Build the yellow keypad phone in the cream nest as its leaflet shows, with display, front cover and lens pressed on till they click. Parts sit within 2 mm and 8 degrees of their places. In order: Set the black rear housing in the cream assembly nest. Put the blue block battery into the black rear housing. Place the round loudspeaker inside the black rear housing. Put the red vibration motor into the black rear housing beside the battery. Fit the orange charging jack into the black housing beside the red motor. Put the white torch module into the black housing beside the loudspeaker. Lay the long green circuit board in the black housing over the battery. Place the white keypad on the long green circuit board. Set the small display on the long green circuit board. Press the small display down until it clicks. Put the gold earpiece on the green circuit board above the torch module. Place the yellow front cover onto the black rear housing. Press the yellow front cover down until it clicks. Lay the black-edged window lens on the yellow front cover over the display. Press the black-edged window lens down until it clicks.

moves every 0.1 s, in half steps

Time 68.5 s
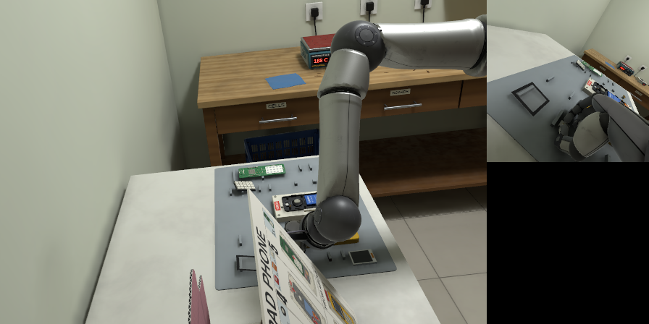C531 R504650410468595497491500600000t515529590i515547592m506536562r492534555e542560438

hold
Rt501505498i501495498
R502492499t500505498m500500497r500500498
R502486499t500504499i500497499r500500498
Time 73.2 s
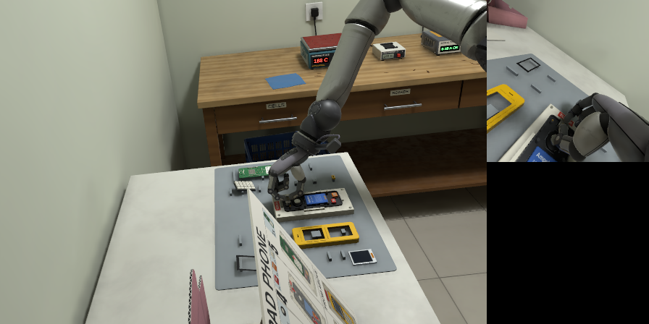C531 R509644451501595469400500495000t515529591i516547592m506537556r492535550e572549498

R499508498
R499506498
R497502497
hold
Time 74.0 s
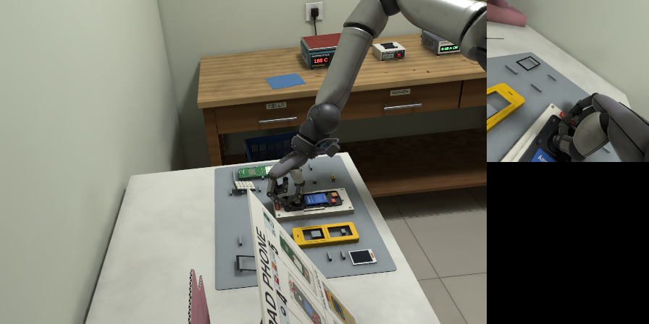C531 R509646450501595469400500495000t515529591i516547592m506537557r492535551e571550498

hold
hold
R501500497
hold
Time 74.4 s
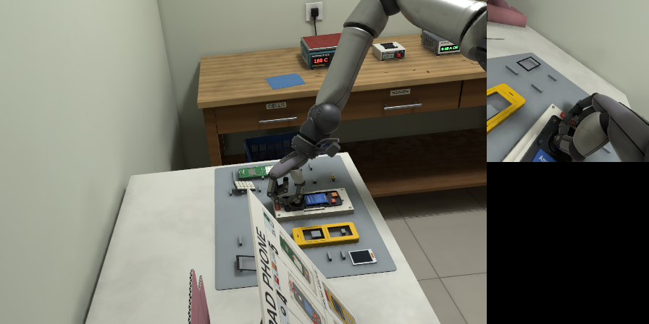C531 R509645450501595469400500496000t515529591i516547592m506537557r492535551e571550497

hold
R502500499t500502499i500498499
R503500501t500501500i500499500
R503494503t500499500i500501500
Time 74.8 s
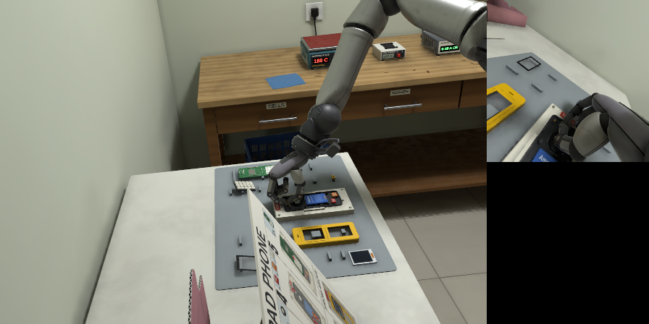C531 R509646450501595469400500495001t515529591i515547592m506537557r492535551e571550498

R501484504t500498500i500502500
R501468508
R499456515t499500500i500503500m500500502r500499502
R501462513t500501500m500500504r500499503
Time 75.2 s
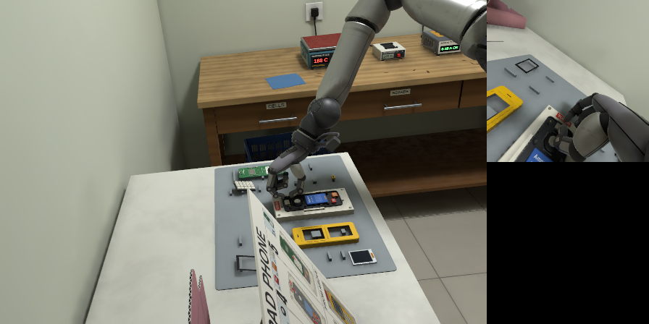C531 R509642451501595469400500495003t515527591i516549592m506537557r492535551e573547497

Rm500500504r500499503
Rm500500503r500500503
R500498500m500500502
hold
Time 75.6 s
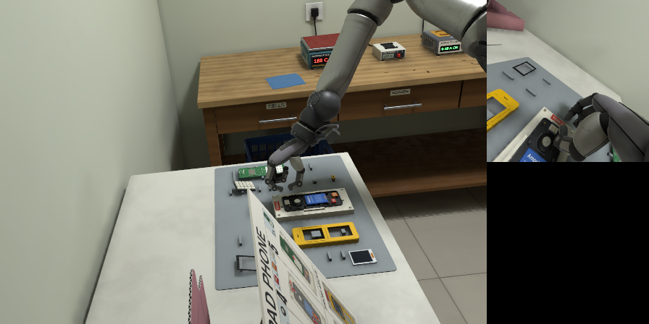C531 R509639453501595469400500496003t515528591i516551592m506537561r492534555e574544497

hold
R501494504500504500500t499492501i498508499
R499490509503512501500t498484500i497516499
R499490524504528500500t496482500i497517499
R497494537507544502500t498488500
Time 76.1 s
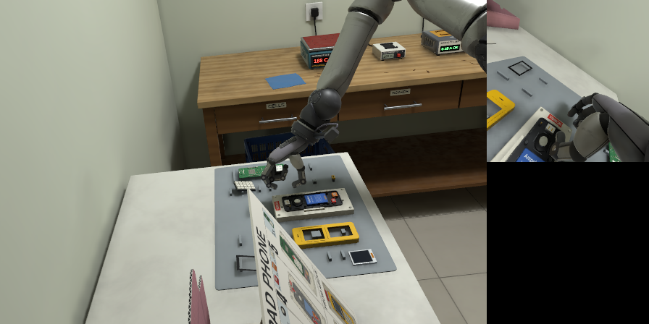C531 R509638454500595470400500499018t514518591i514561592m506537562r492534555e574543497

R494496552509562501500t499494500
R493498560508574503500t501498500i500502500e507506506
R493498565506580504500e505514509
R494500567505582507500e502522512
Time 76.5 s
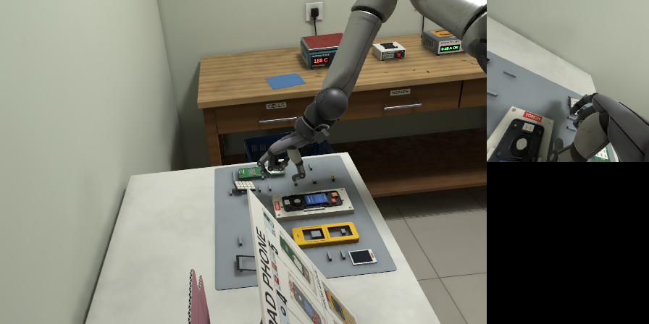C531 R507638464488596476408498538031t513510591i513569591m506537562r492534555e576543498

R492498568503582507500e497526510
R492500568499582509500
R492500568495582510500
R492500568494582513500
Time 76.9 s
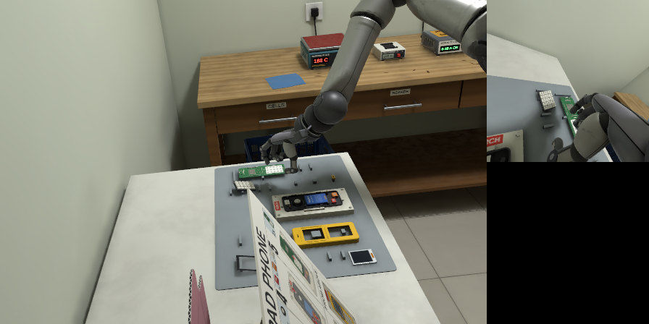C531 R505638475474595485435495575031t513510591i513570591m506537562r492534555e575547499

R492502568491580514500
R489506566489580517500
R486512559487572516500
R485516549487564516500
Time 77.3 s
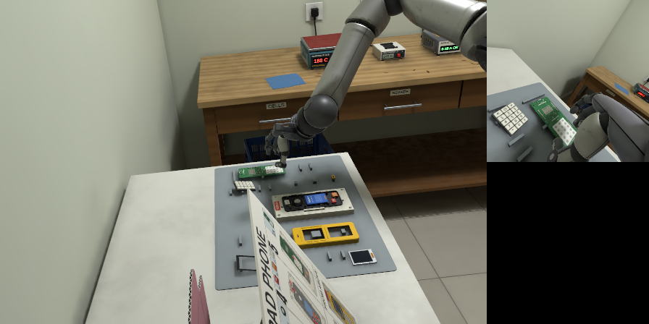C531 R503639487461592494474496596031t513510591i513570591m506537562r492534555e573551499

R485518534490546513500
R486518518493530509500
R490512508
hold
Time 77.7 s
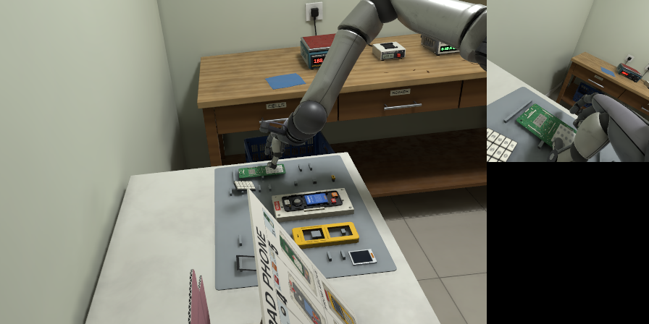C531 R501642491455589498495500600031t513510591i513570591m506537562r492534555e569554497

hold
hold
hold
R489516498
R477530496500502500500
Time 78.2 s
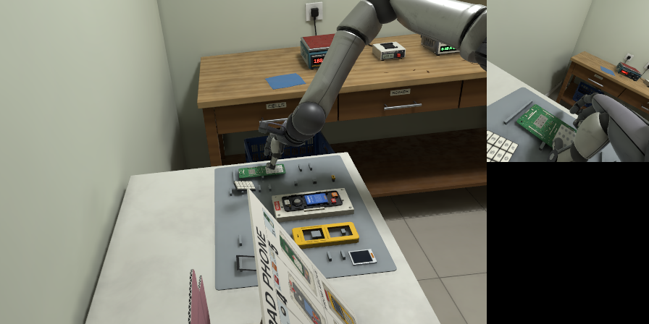C531 R500643491455589498496500600031t513510591i513570591m506537562r492534555e569554496

R474538495
R483532494
R492520497
hold
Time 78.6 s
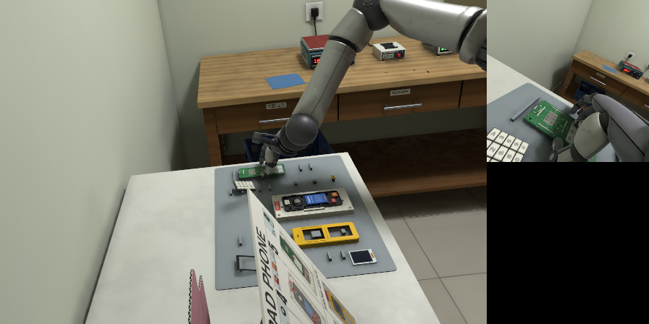C531 R497648491455589498497500600031t513510591i513570591m506537562r492534555e563556492

hold
Rt499499500
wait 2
Rt500504499i500495500
hold
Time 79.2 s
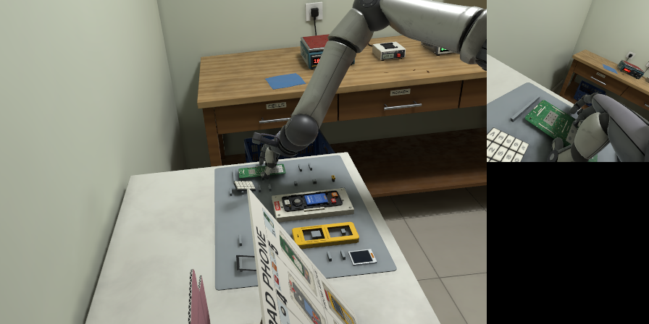C531 R497649491455589498497500600031t513510591i513569591m506537562r492534555e563556492

Ri500495500
Ri500499500
Rt500504500i500496499m500500499r500500499
Rt500505499i501495498m500500497r500500497
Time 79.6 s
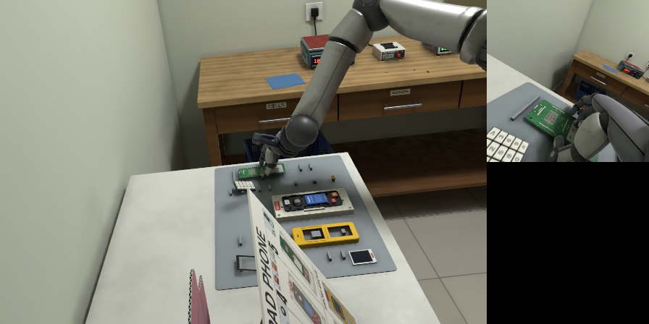C531 R497649491455589498497500600027t513512590i513566592m506537562r492534555e563556492

R499496498
R499490498t500506499m500500497
R499484498t500505499m500500497r500500498
R502480499r500500498
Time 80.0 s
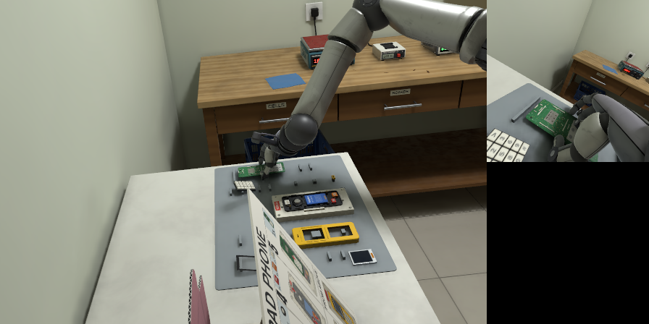C531 R496648491455589498497500600026t513513591i513567591m506537558r492534552e563556492

R502484499
R502488499m500500497r500500498
hold
hold
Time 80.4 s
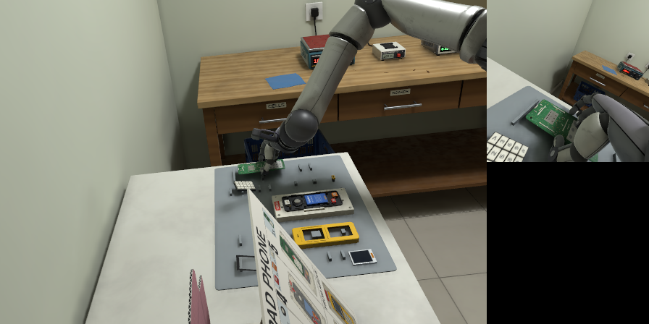C531 R497646491455589498497500600026t513513591i513567591m506537555r492534550e564555493

Rm500501498r500501498
hold
R501496497
R502488495
R507478491r500501499
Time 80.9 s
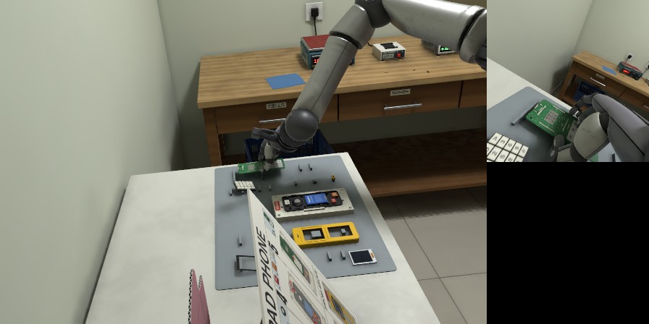C531 R497645491455589498497500600027t513513591i513567591m506538553r492535548e564555493

R515472479
R525470465e515490511
R537474445
R547480428
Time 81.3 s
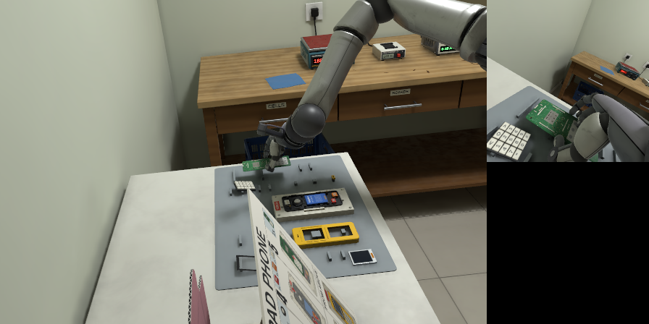C531 R500641486455589498497500600027t513513591i513567591m506538553r492536547e566553494

R560486410501498502500
R566492399
R573494395
R573496395498500501500
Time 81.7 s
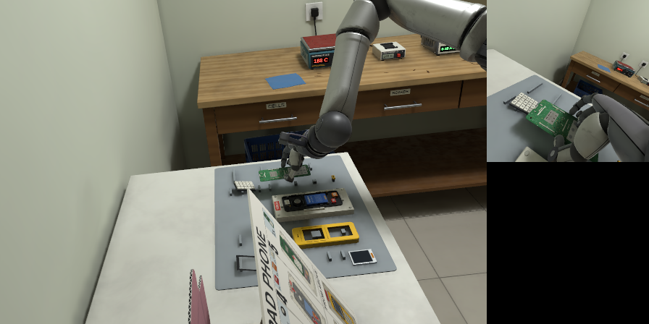C531 R509640471454589498496500600027t513513591i513567591m506538553r492536547e563551491

R568498403498500501500
R559502413
R548506430
R537508445
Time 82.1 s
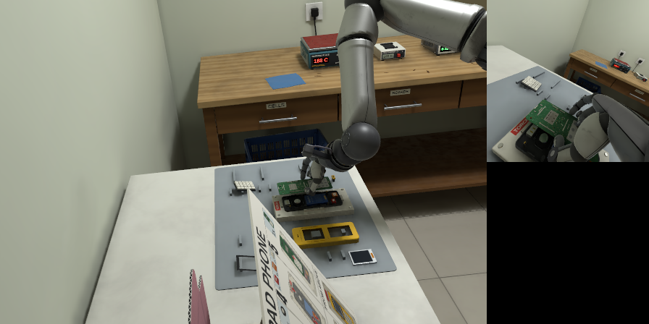C531 R519640456453588498496501600027t513513591i513567591m506538553r492536547e557550483

R526512462
R517514476
R509510486
hold
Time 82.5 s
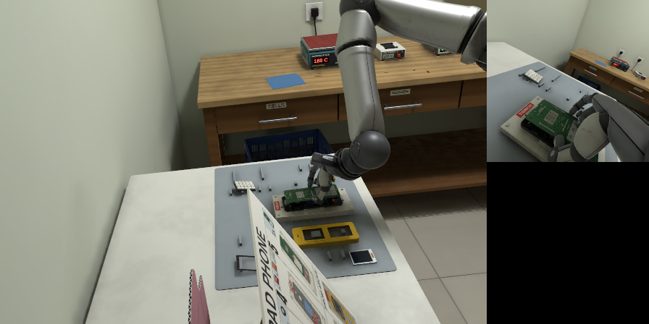C531 R522642451454589498496501600027t513513591i513567591m506538553r492536547e554552479

hold
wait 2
R502504499499498503500
R502508499500498504500
R502512499
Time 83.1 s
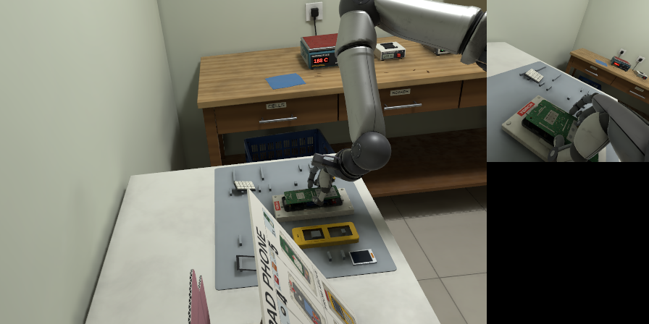C531 R522643451453588497495501600027t513513591i513567591m506538553r492536547e553552479

R502510499
R499508498
R499506498
hold
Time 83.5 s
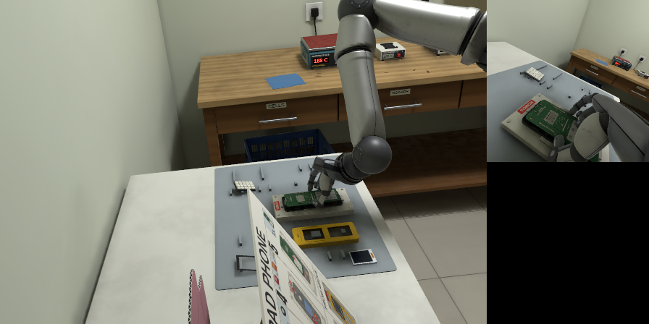C531 R522644451452588497495501600027t513513591i513567591m506538553r492536547e552553478

R502502499
hold
R502500499
hold
hold
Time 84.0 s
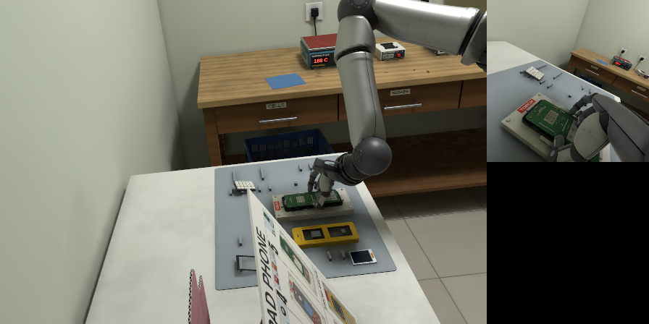C531 R522645451452588497495501600027t513513591i513567591m506538553r492536547e552554478

Rt500503500i500497500
Rt500499500i500499500
Rt499499500i500502500
Rt498497500i500503500
Rt500497500
Rm500499504r500499504
